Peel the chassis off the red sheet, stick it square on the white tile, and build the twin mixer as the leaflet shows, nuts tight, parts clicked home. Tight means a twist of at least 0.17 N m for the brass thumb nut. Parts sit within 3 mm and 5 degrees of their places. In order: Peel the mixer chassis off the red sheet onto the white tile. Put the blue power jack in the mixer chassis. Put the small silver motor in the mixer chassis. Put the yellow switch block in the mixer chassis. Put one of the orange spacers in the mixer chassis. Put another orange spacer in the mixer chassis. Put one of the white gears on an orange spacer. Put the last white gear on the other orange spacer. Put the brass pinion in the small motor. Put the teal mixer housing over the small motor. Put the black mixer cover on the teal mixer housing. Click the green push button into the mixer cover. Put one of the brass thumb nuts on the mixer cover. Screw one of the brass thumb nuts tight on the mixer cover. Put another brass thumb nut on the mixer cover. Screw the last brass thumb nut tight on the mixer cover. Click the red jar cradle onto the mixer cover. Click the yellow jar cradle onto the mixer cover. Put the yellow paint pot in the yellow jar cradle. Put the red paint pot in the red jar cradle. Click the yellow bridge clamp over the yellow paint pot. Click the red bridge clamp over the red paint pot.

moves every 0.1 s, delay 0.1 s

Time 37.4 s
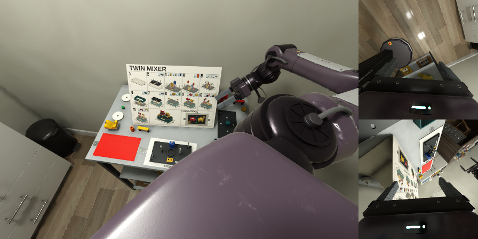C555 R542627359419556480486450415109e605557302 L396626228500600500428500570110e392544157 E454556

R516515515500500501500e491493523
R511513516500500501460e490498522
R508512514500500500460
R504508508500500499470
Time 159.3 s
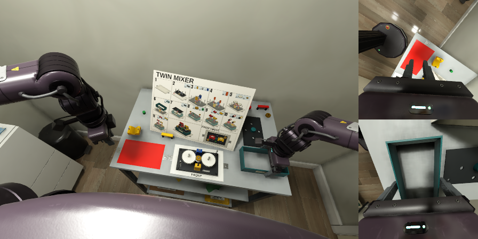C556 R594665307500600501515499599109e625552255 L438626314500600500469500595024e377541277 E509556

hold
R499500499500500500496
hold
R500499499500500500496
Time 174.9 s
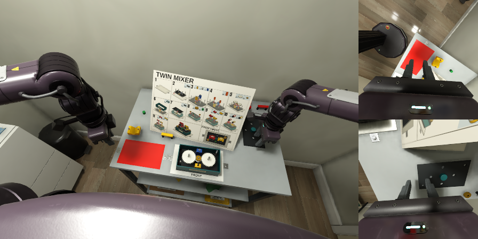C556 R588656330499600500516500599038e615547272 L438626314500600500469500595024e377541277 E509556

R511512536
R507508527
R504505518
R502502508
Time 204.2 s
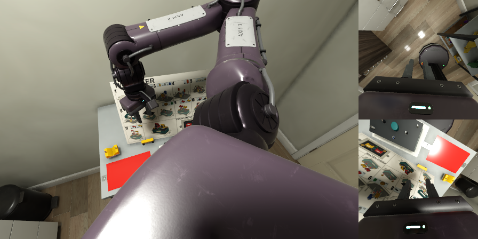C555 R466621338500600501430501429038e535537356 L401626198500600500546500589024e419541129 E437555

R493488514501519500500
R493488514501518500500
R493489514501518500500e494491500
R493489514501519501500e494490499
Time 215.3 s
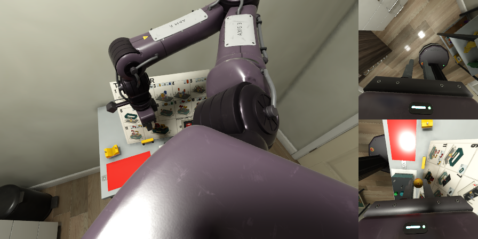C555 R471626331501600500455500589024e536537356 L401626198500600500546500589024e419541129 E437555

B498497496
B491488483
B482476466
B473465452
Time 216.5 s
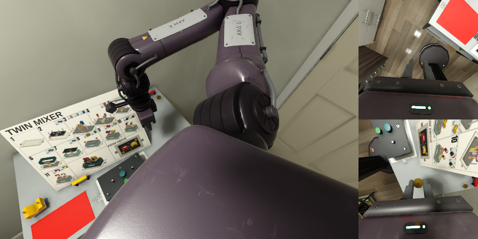C555 R469626330500600500455500589024e532536355 L400626197500600499546501589024e416541128 E437555

R498499499
hold
hold
hold
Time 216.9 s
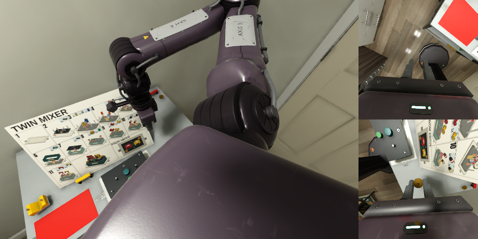C555 R471626331501600500455500589024e537537357 L402627198501600500546500589024e420541130 E437555

hold
hold
hold
hold
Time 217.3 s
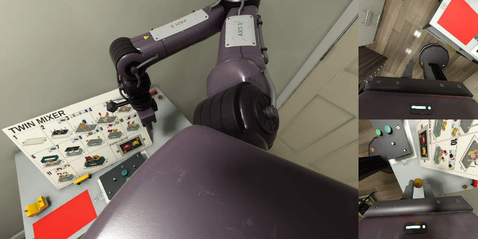C555 R470626331500600500455500589024e536537356 L401626198500600500546500589024e418541129 E437555

E507500
E529501
E562503
E593505
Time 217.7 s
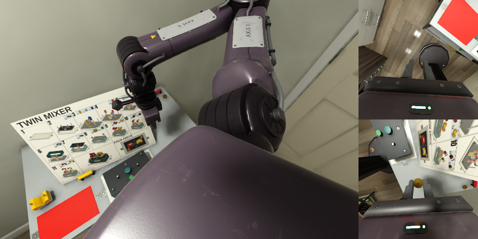C555 R477626333500600500461500592024e544537353 L399626205500600500552500586024e412541135 E441555

E612506
E612506
E593505
E560503
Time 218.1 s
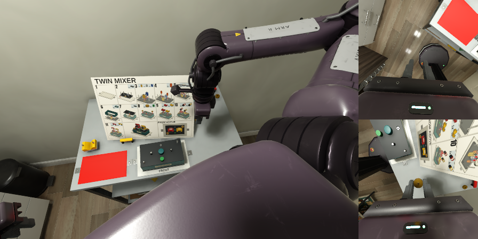C556 R525626332500600500506500600024e594536321 L398626253500600500584500554024e378541184 E467557

hold
hold
hold
hold
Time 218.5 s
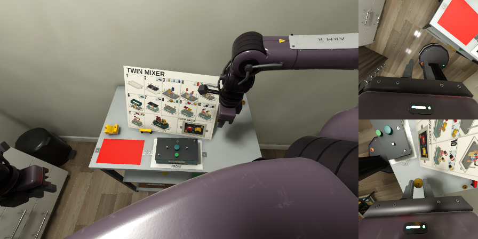C557 R539625327500600500521500598024e606536306 L402626268500600500591500540024e372541203 E476557

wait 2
R490502495500499501500
R478506491500498501500
R468509487500498501500
R460511485500497502500e465495529
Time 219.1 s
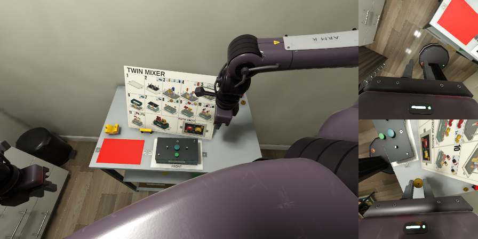C557 R535627326500600500520500598024e602534310 L402626268500600500592500540024e372541204 E476557

R457512484500496503500
R456512483501496503500
R456511483501497503500
R457511483500497503500e453501521
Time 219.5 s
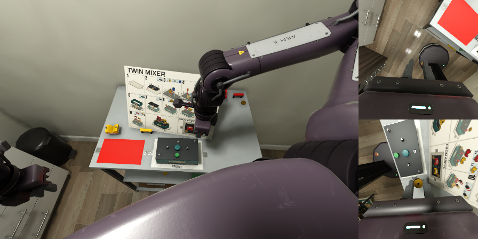C557 R517633319497600500515500599024e586532322 L402626268500600500592500540024e372541204 E476557

R457512483500496503500e451502517
R457512484501496503500e452506514
R457511484501497503500e452509510
R458512484500497503500e452510506
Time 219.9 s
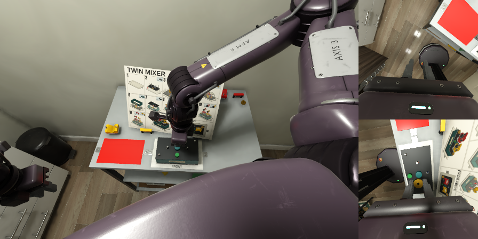C557 R497638312493600501510500600024e564533330 L402626268500600500592500540024e373541204 E476557

R465514487500497502500
R473515490500498502500
R485515494
R495514497501499501500
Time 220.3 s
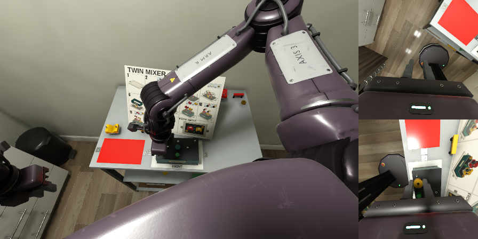C557 R481644307490600500506500600024e547538332 L402626268500600500592500540024e373541204 E476557

R500508499
hold
hold
hold
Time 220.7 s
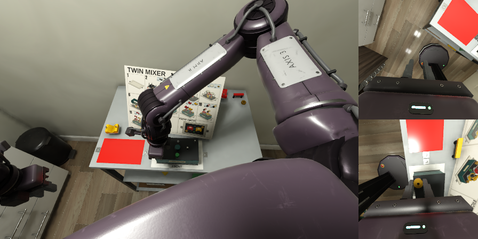C557 R479648306490599501505499600024e543541332 L402626268500600500592500540024e373541204 E476557

hold
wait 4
R503501500
R504504500
R503506500499500501500
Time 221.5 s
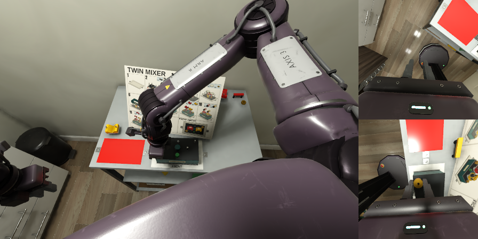C557 R479649306490599501505499600024e544541333 L402626268500600500592500540024e373541204 E476557

R502507499
R502504499
hold
hold
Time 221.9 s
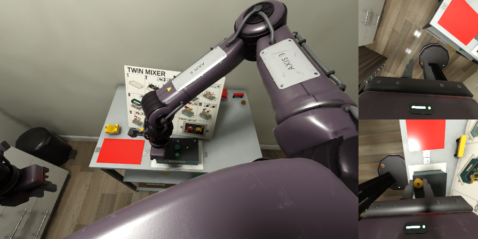C557 R480651306489599500505500600024e545543333 L402626268500600500592500540024e373541204 E476557

hold
R501502500
R501505500
R501505500
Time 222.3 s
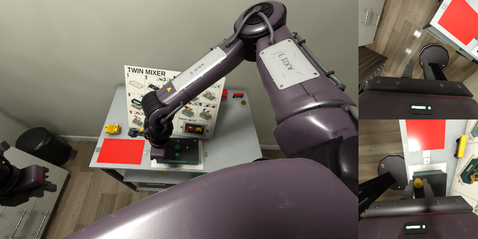C557 R479652306489599500505500600024e545543333 L402626268500600500592500540024e373541204 E476557

R501504500
hold
hold
R501503500501500500510
R501503500501500500506
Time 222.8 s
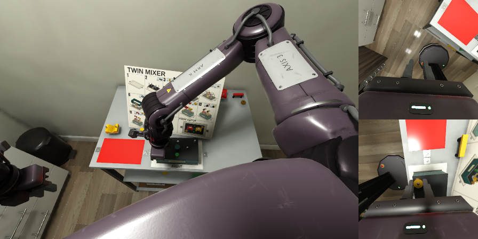C557 R479653307489599500505500600024e544544333 L402626268500600500592500540024e372541204 E476557

hold
hold
hold
R501501499500500500500
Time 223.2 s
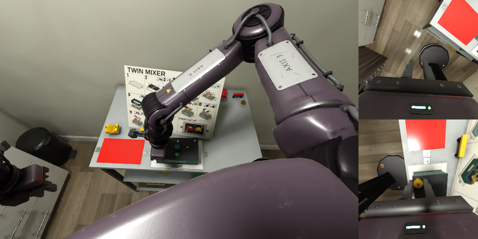C557 R479653307489599501505500600033e544544333 L402626268500600500592500540024e372541204 E476557

R501499499500500498500
R502498499500500495500
R501497499500500493500
R501498499500500493500
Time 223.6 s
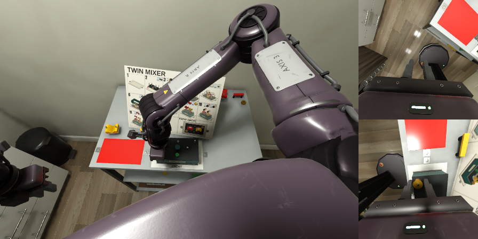C557 R479653306493600501505500600030e541544332 L402625268500600500592500540024e373541203 E476557

R502499500500488495500e485492497
R502499500500468498500
R501499500500454500500
R502500499500449500500e490486496
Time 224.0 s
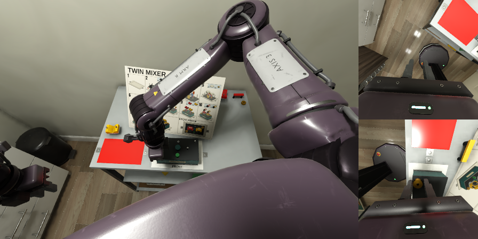C557 R480653306500600500482500598030e535542331 L402626268500600500592500540024e373541204 E476557

R501499499500448500500
R501499500500449500500e496493498
R501500499499449500500
R502500499500449500500e500501500
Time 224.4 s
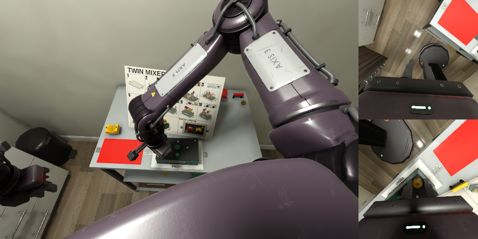C557 R480653307501600500418500557030e532537330 L402626268500600500592500540024e373541204 E476557

R502499500500449501500e500502500
R502499500500449500500e502503501
R501499500500448500500
R501500499500449500500e499502500
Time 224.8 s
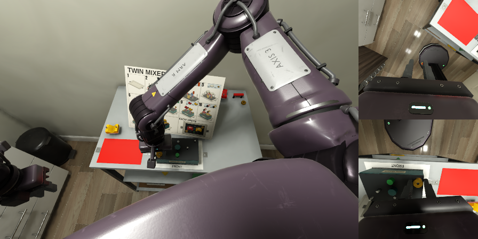C557 R480653306500600500402500482030e532536330 L402626268500600500592500540024e373541204 E476557

R501499499500449501500
R502500499500449500500e501502501
R501499500500448500500
R501500500499449500500e500502500
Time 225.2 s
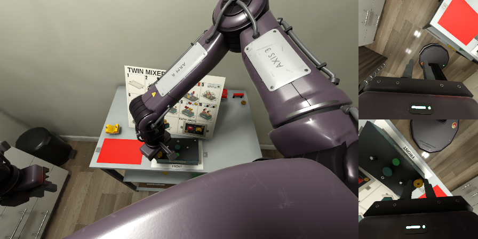C557 R480653306500600500451500413030e531536330 L402626268500600500592500540024e373541204 E476557

R501500500500449500500
R502500499500449500500e501502501
R501499499500448500500
R502500499500448500500e501501501
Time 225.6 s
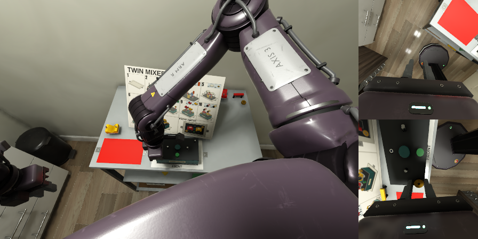C557 R480653306501600500518500402030e532536330 L402626268500600500592500540024e373541204 E476557

R501499500500449500500
R501499499499449500500e500502500
R501499500500448500500
R502500500500449501500
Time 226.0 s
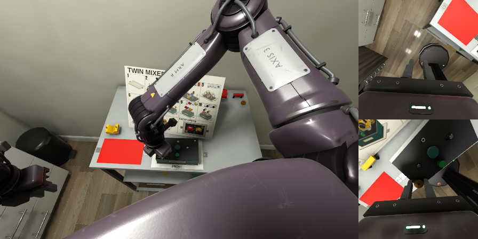C557 R480653306501600500582500443030e531536330 L402626268500600500592500540024e373541204 E476557

R501499499500461500500
R501499499500481500500
hold
hold
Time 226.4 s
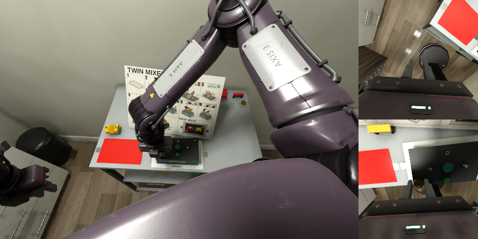C557 R480653306500600500600500496030e529532328 L402626268500600500592500540024e373541204 E476557

R502500500500501500495
hold
hold
hold
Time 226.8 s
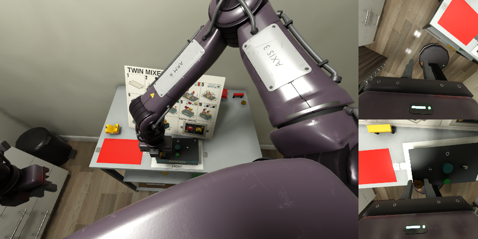C557 R480653306500600500600500495030e529532328 L402626268500600500592500540024e373541204 E476557

hold
R500499499500500500495
hold
hold
R500500499500504501500
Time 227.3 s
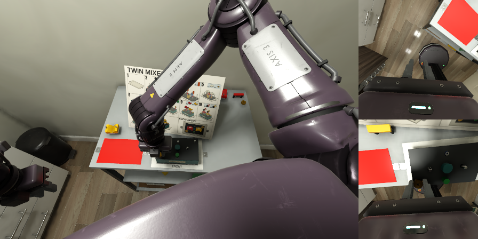C557 R480653306501600500600499495024e529532328 L402626268500600500592500540024e373541204 E476557

R500501499500512501500
R500502499500525500505
R500502499500541500500
R500502499500551501500
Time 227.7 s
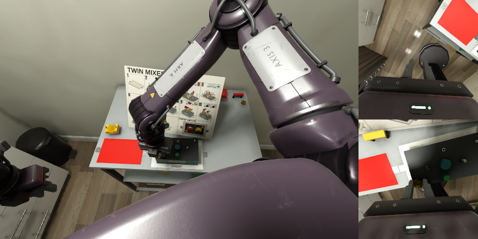C557 R480653307501600500597499476024e530534329 L402626268500600500592500540024e372541204 E476557

R500502499500553501500
R500502499500554501500
R500502499500554501500
R500502500500554501500
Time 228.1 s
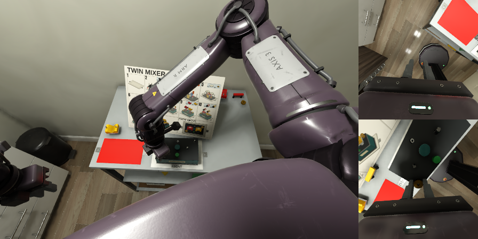C557 R480653306501600500551500414024e534541331 L402626268500600500592500540024e372541204 E476557

R499502500500554500500e506515502 Le500499503
R500502500500554500500
R501502500500554500505
R501502500500554500500
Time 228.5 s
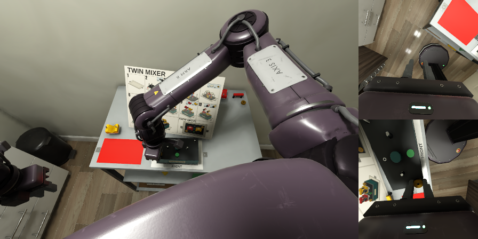C557 R480654306501600500473500404023e538548332 L402626268500600500592500540024e373541204 E476557

R501502500501554500500
R501502500501554500500e504513500
R501502499500554500500
R501502499500554500500
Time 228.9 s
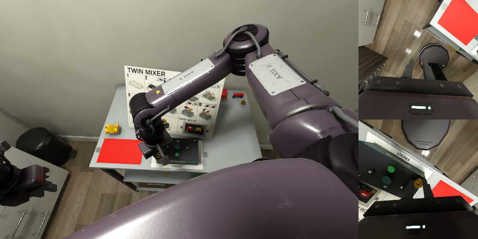C557 R479653306500600500411500454022e541554333 L402626268500600500592500540024e372541204 E476557

R501502499501554500500e500503500
R501502499501555500500e498499500
R500502499500554500500
R500502499500554500500e500502500
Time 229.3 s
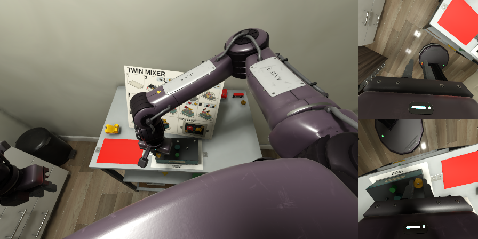C557 R480653306500600500406500533022e542556332 L402626268500600500592500540024e372541204 E476557

R500502499500554500500
R500502500500554500500e499500500
R500502500500554501500e499498500
R500502500500554500500
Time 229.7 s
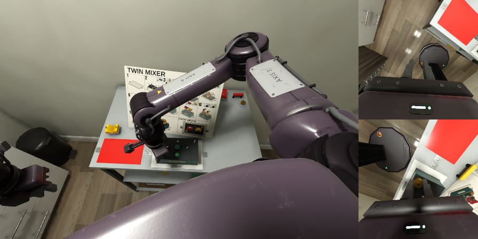C557 R480654306501600500459500591022e542557332 L402626268500600500592500540024e372541204 E476557

R500502500500554500500e500501500
R500502500501554501500
R500502500501554500500e501508499
R500502500500542500500
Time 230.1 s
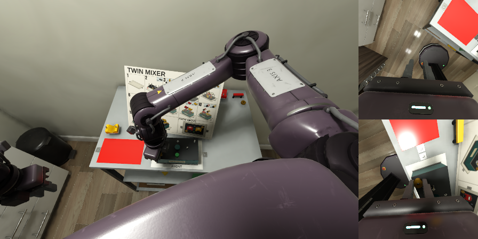C557 R480654306501600500538500592022e542558333 L402626268500600500592500540024e372541204 E476557

R500502501500521501500
hold
hold
hold
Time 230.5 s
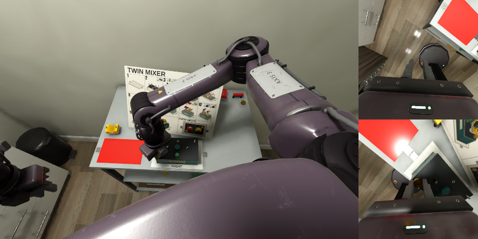C557 R480654306501600500570500571022e543560332 L402626268500600500592500540024e372541204 E476557

R500502501501500500510
R500502501501500500508
R500502501500500501500
hold
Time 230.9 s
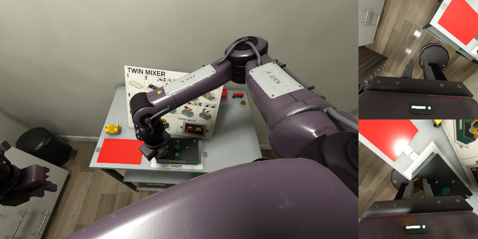C557 R479654307501600500570500571027e543560332 L402626268500600500592500540024e372541204 E476557

hold
hold
R502499498500488500500
R502499499500466500500
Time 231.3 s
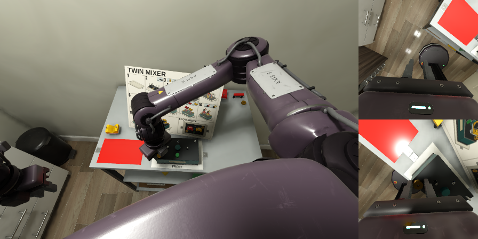C557 R480654306500600500568500573030e544560332 L402626268500600500592500540024e373541204 E476557

R501499499500450500500e493487501
R501499499500446500500
R501499500500446500500
R501499500500446501500e494485500
